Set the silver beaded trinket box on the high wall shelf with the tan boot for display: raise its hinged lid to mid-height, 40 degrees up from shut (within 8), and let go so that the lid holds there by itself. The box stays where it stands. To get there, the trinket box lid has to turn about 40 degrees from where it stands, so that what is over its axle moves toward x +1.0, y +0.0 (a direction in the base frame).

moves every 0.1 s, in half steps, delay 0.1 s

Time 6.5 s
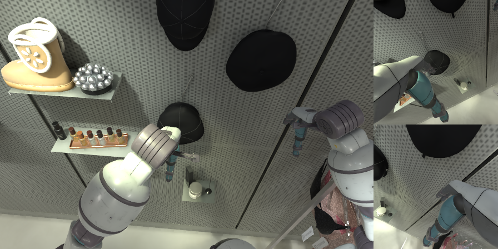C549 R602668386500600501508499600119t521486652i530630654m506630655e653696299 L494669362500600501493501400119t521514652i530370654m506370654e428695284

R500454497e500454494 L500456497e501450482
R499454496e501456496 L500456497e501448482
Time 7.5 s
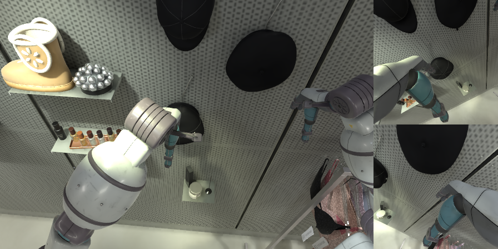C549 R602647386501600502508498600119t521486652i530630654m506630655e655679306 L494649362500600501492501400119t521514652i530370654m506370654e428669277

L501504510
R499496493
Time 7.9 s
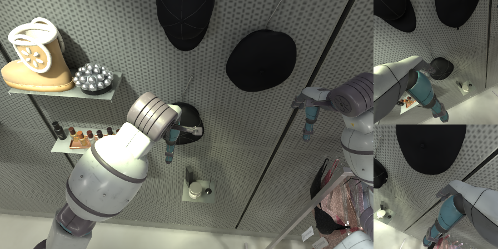C549 R602647385501600502508498600119t521486652i530630654m506630655e655678307 L494649365500600500492500400119t521514652i530370654m506370654e428668279

hold
R499496496 Lt500503499i500495498m500498499
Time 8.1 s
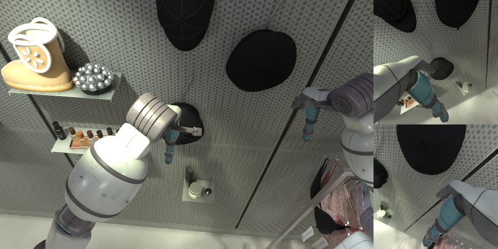C549 R602646385501600502508498600119t521486652i530630654m506630655e655678306 L494649365500600500492500400119t521514652i530370654m506370654e428668279

Lt498513494i500490495m500490495
Lt498522488i500477485m500480487
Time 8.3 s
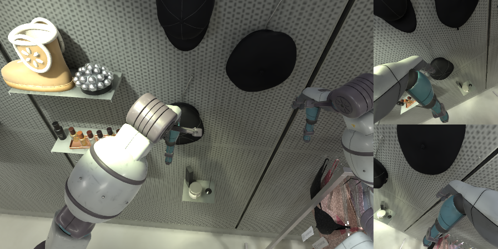C549 R602646384501600502508498600119t521486652i530630654m506630655e655678306 L494649365500600500492500400119t521515651i530369653m506369654e428668279

Lt500525483i500475482m500477484
Lt500518484i500480481m500480483
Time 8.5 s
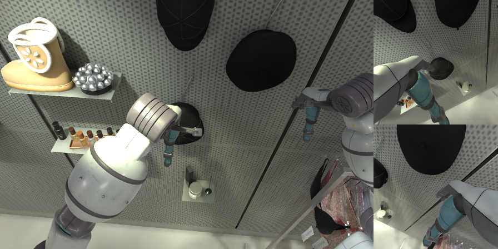C549 R602646385501600502508498600119t521486652i530630654m506630655e655678306 L494649365500600500492500400119t520530644i530355646m506356646e428668279

Lm500489489
Lt501504494m500494493
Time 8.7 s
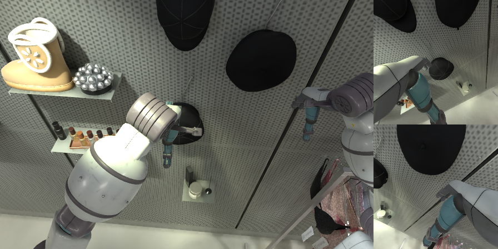C549 R602646385501600502508498600119t521486652i530630654m506630655e655678306 L494649365500600500492500400119t521542633i530343634m506343635e428668279

Lt501502498i500498498m500498498
L499500501t501499501i500501502m500501502
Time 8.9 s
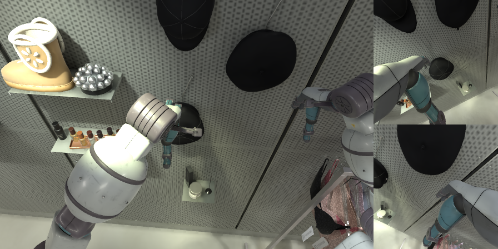C549 R602646384501600502508498600119t521486652i530630654m506630655e655678306 L494649365500600500492500400119t521544630i530341631m506340632e428668279

L486500508504500507500t500495504i500505505m500506506e493506510
L469500517510500516500t500492508i500509508m500509508e482514518
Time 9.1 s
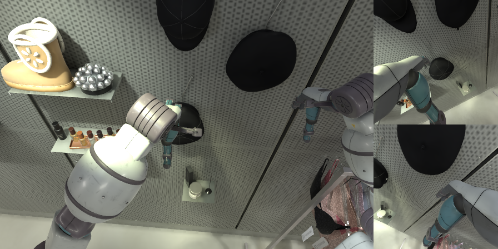C549 R602646384501600502508498600119t521486652i530630654m506630655e655678306 L494649365499600501493501400119t521544631i530341632m506341633e428668279

L452498522515502521500t500489509i500511509m500511509e476516510
L442492524523502526500t500489509i500511509m500511509e477514491
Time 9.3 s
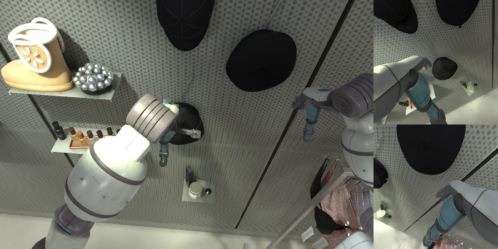C549 R602646385501600502508498600119t521486652i530630654m506630655e655678306 L490649367493600505492504400119t521538636i530347637m506347638e426669281

L436486521524502530500t500489508i500511509m500511509
L438482517525502531500t500493505i500510508
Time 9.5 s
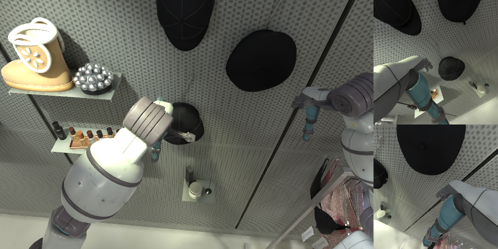C549 R602646385501600502508498600119t521486652i530630654m506630655e655678306 L483648371483598513491512401119t521531641i530354643m506354644e424670280

L443478517525502531500t500495502i500505503m500505503
L446476520525502531500t500497501i500504502m500504502
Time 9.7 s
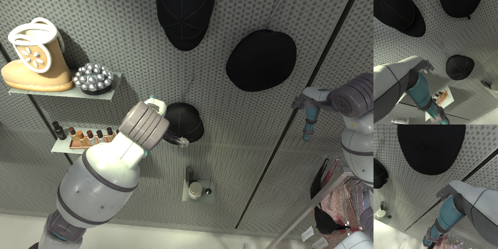C549 R602646384501600502508498600119t521486652i530630654m506630655e654678306 L476646373473594522488519403119t521526645i530360648m506359648e422672279

L448474521525502531500t500497502
L446470520525502531500t500500501i500504502m500502501
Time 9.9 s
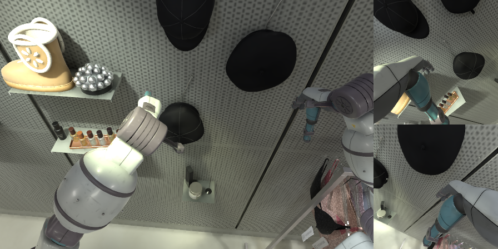C549 R602646384501600502508498600119t521486652i530630654m506630655e654678306 L470643375463588530485526405119t521524646i530362648m506361649e420673277

L448468518524502530500t500490502i500512504m500507501
L449466517524502530500t500503498i500499500m500499500
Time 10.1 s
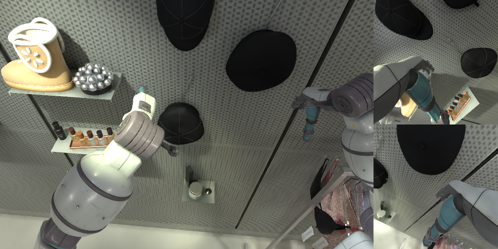C549 R602646385501600502508498600119t521486652i530630654m506630655e654678306 L464640378454580538481532407119t521523647i530364649m506362650e418674275

L452466517525502531500t500498501i500498499m500499500
L455468520525502531500t500504500i500493498m500496500
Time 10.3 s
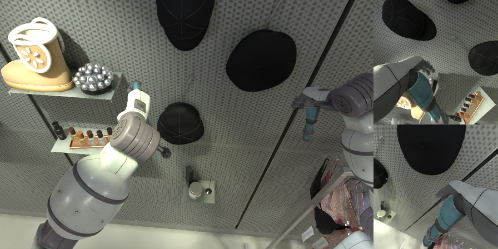C549 R602646385501600502508498600119t521486652i530630654m506630655e654678306 L458636380446572545476538411119t521520647i530366651m506364650e416676273

L456470524527502530500m500499500
L455472528525502528500
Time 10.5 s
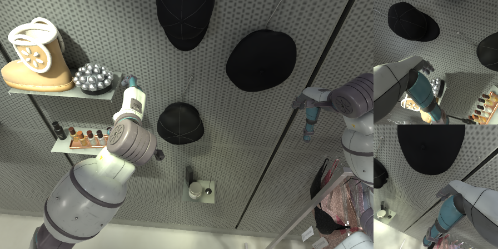C549 R602646384501600502508498600119t521486652i530630654m506630655e654678306 L454632382439561551471543414119t521521648i530363649m506362650e413678272

L452478534524502530500
L449484539525502531500e458536511
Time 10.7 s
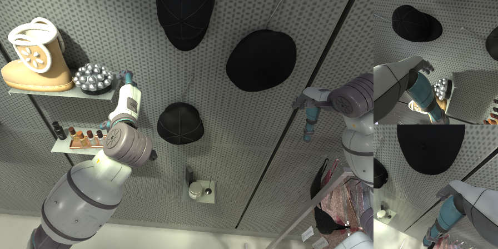C549 R602646384501600502508498600119t521486652i530630654m506630655e655678306 L449628386434550556466547419119t521522648i530362649m506362650e410680272

L446492551525502531500
L443500559524502530500
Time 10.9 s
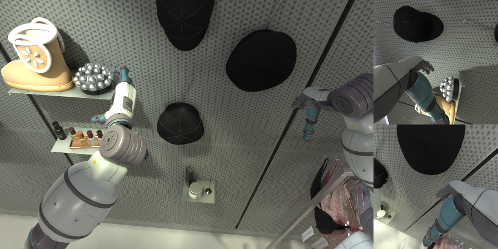C549 R602646384501600502508498600119t521486652i530630654m506630655e654678306 L443626390430537561460550423119t521522648i530362649m506362650e406684273

L450506555520502526500
L462506547518502521500
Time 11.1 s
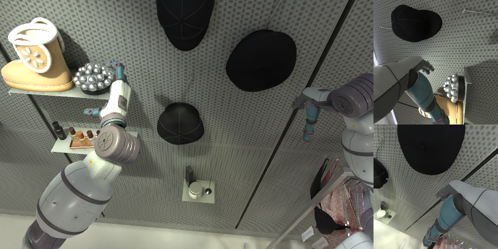C549 R602646384501600502508498600119t521486652i530630654m506630655e655678306 L437626396427524564454552428119t521522648i530362649m506362650e401688275

L476504532514502517500
L484504521508502511500
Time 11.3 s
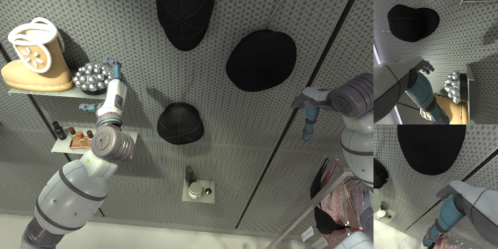C549 R602646385501600502508498600119t521486652i530630654m506630655e655678306 L434626401426515565450553431119t521522648i530362649m506362650e398692276

L491500508504500507500
hold
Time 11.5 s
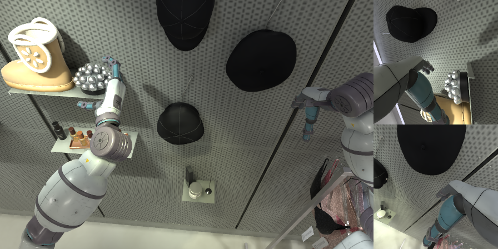C549 R602646385501600502508498600119t521486652i530630654m506630655e654678306 L432626403426511566448553433119t521522648i530362649m506362650e396694277

hold
hold
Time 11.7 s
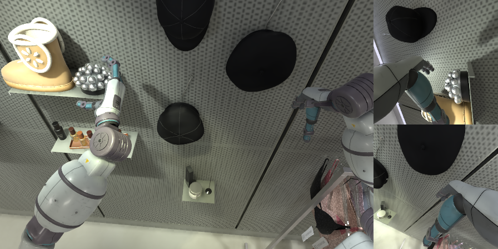C549 R602646384501600502508498600119t521486652i530630654m506630655e654678306 L432626403426510566448552433119t521522648i530362649m506362650e396694278

hold
hold
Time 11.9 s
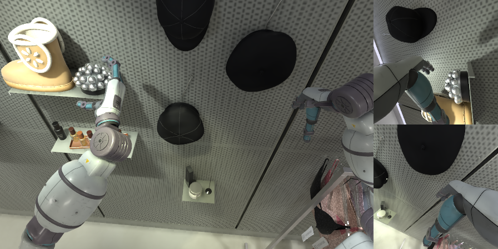C549 R602646384501600502508498600119t521486652i530630654m506630655e655678306 L432626403426510566448552433119t521522648i530362649m506362650e396694278

L499500501
hold
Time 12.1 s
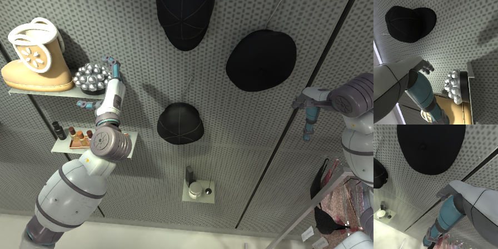C549 R602646385501600502508498600119t521486652i530630654m506630655e655678306 L432626403426510566448552433119t521522648i530362649m506362650e396694278

hold
hold
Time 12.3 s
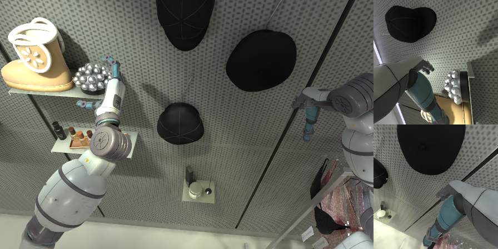C549 R602646384501600502508498600119t521486652i530630654m506630655e655678306 L432626403426510566448552433119t521522648i530362649m506362650e396694278

hold
hold
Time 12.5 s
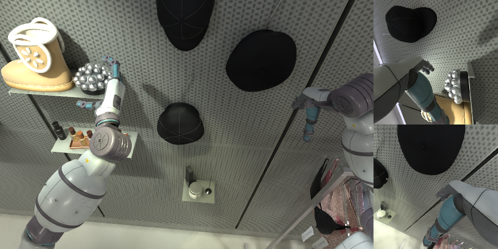C549 R602646384501600502508498600119t521486652i530630654m506630655e655678306 L432626403426510566448552433119t521522648i530362649m506362650e396694278

L503508517496494504500
L504516533491488511500
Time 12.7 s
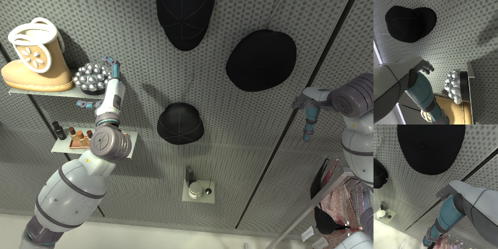C549 R602646384501600502508498600119t521486652i530630654m506630655e655678306 L432626403425510566448552433119t521522648i530362649m506362650e396694278

L508524551486480517500
L507530564483476520500
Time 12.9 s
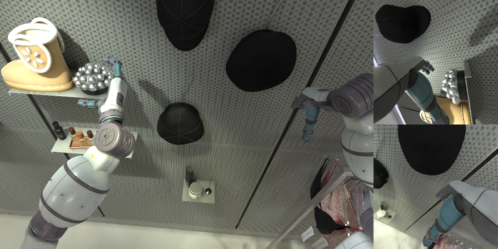C549 R601646384501600502508498600119t521486652i530630654m506630655e654678306 L432628407421509561449547428119t521522648i530362649m506362650e398692279

L490534572483476520500
L469534573486480517500
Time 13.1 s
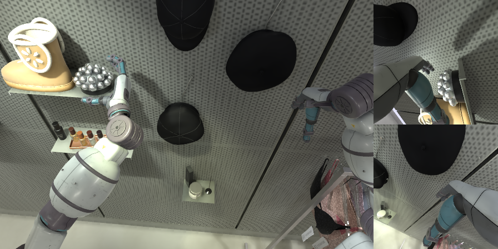C549 R602646384501600502508498600119t521486652i530630654m506630655e654678306 L432631414416507553453538421119t521522648i530362649m506362650e403687282

L452526556493488510500e504502533
L448518535t500496502i500504502m500502501
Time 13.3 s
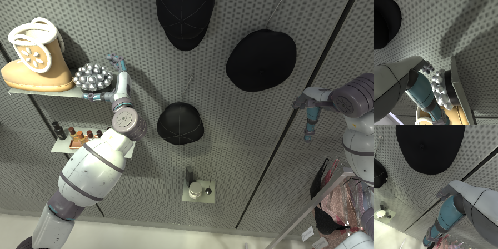C549 R603646385501600502508498600119t521486652i530630654m506630655e655678306 L429635421412504547457532416119t521522648i530362649m506362650e407684285

L453510515t500494503i500506503m500505503
L469504508t500496502i500503501m500501500
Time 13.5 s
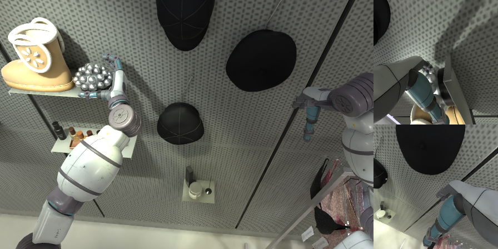C549 R602646385501600502508498600119t521486652i530630654m506630655e655678306 L423636425411504546457531415119t521520649i530364650m506363651e406685288

L489502503t500492502i500505502m500502500
Lt500484503i500510503m500505500
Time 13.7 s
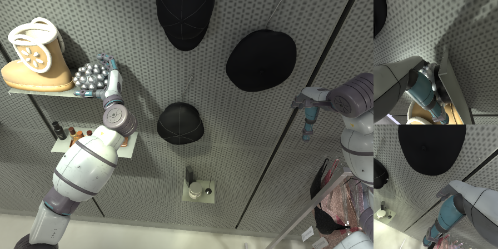C549 R601646384501600502508497600119t521486652i530630654m506630655e654678306 L420637425412504547457532416119t521517650i530366651m506365651e404687288

L506500503499500501500t500476505i500517505m500509502
Lt500482503i500513503m500507502
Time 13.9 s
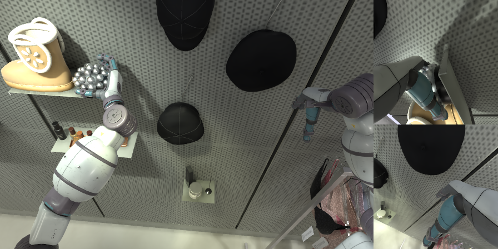C549 R602646384501600502508498600119t521486652i530630654m506630655e654678306 L421637425412504547457532416117t521507652i529372653m506368652e404687289

Lt500486502i500509502
Lt501484502i500510502m500502500
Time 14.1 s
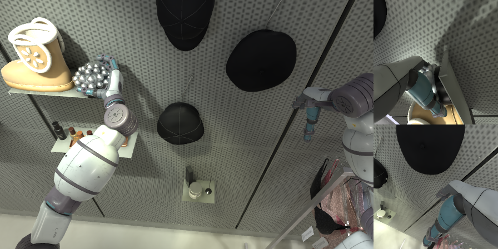C549 R602646385501600502508498600119t521486652i530630654m506630655e655678306 L421637425412504547457531415111t521505653i529375654m506373653e404687289

Lt502472502i500523503m500514502
hold
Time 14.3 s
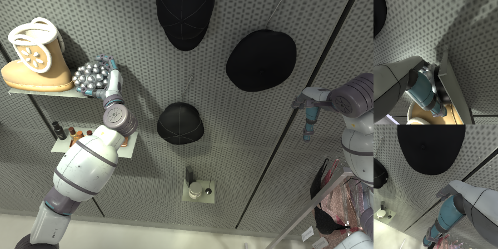C549 R602646384501600502508498600119t521486652i530630654m506630655e654678306 L420637425412504547457531415109t521504653i529374654m506374653e404687289

hold
Lt501472501i500522502m500505500
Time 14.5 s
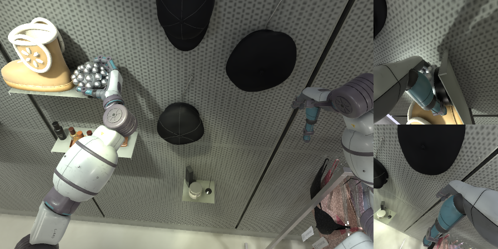C549 R602646384501600502508498600119t521486652i530630654m506630655e654678306 L420637425412504547457532416099t521501654i530378654m506385655e404687289

hold
L500496500497500500500
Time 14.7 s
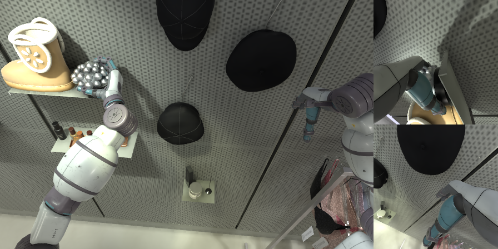C549 R602646384501600502508498600119t521486652i530630654m506630655e654678306 L420637425412504547457531415098t520501654i530378654m506387655e404687289

L500492500494500500500
L501486501487500501500
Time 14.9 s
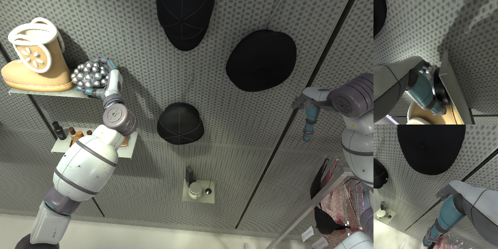C549 R602646384501600502508498600119t521486652i530630654m506630655e654678306 L420636425412505547457530415098t521500654i530378654m506387655e404687289

L501480504482500501500
L503476508475500503500
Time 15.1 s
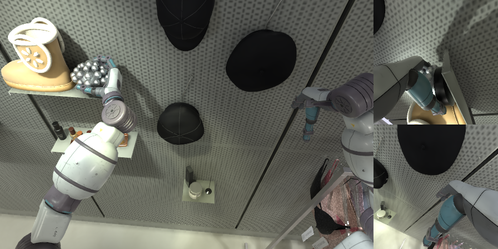C549 R602646385501600502508498600119t521486652i530630654m506630655e654678306 L420635426412506546457526414098t521500654i531378654m506387655e406685289

L504476510469500503500e535476530
L504478513467500501500t503474501e532482547
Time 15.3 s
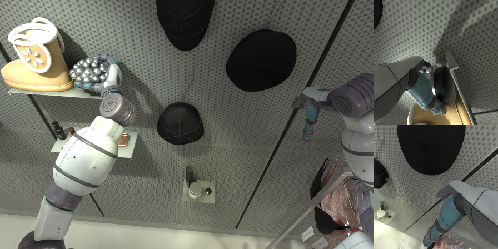C549 R602646384501600502508498600119t521486652i530630654m506630655e654678306 L420633426411510545457517411098t521500654i531378654m506387655e410682290

L501482518466500500500e534486557
L500482520466500503500e539486557
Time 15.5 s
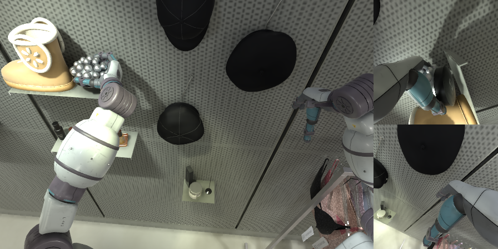C549 R602646384501600502508498600119t521486652i530630654m506630655e654678306 L421631427411515544457506410098t521501654i531378654m506387655e413680294

L501486518466500503500e546484555
L503486514470500501500e546486552
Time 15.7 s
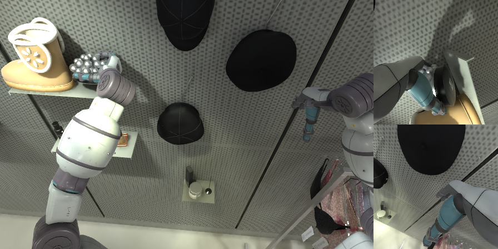C549 R602646385501600502508498600119t521486652i530630654m506630655e655678306 L420629430411520542457494410098t522501654i531378654m506387655e417679300

L504484510476500501500e541490550
L503490508482500501500
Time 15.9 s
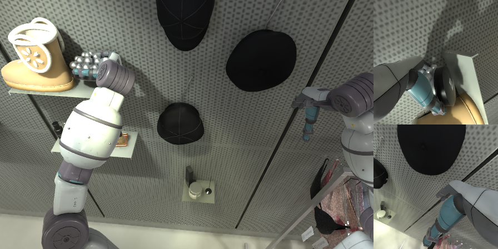C549 R602646385501600502508498600119t521486652i530630654m506630655e654678306 L420628431411523540456486411098t522501654i531378654m506387655e422677306

L500494506484500501500
hold
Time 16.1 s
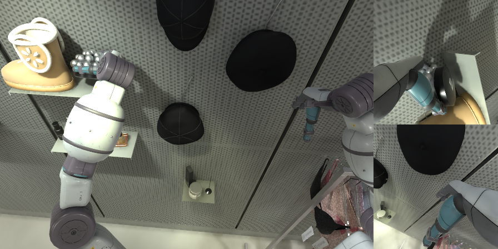C549 R602646384501600502508498600119t521486652i530630654m506630655e654678306 L421627432411526538456478413098t522501654i531378654m506387655e426676311

L499500501
hold
